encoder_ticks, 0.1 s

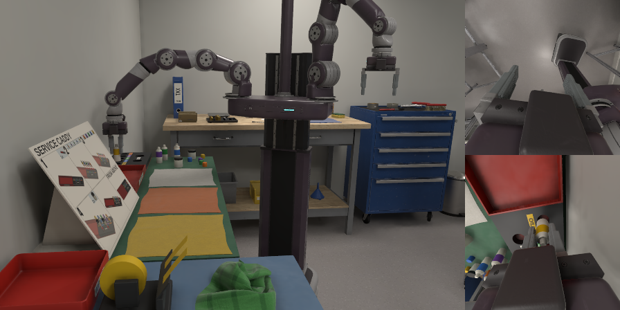R joints 55 70 7 56 0 47 -82, 369 -625 85, 0 0 -100, 46 -89 0, 26. L joints 56 -5 9 127 0 49 -57, 202 403 355, 0 1 -100, -1 -100 -1, 94. Torso joints 840. Base. Camera 1664 392 431, -91 -34 -22, -35 94 1
2670,2847,2129,2681,2049,2584,1110,26,2690,1986,2147,3498,2043,2606,1403,94,840,0,0,2048

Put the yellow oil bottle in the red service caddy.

2670,2858,2127,2671,2049,2584,1111,22,2691,1986,2147,3498,2043,2606,1402,94,840,0,0,2048
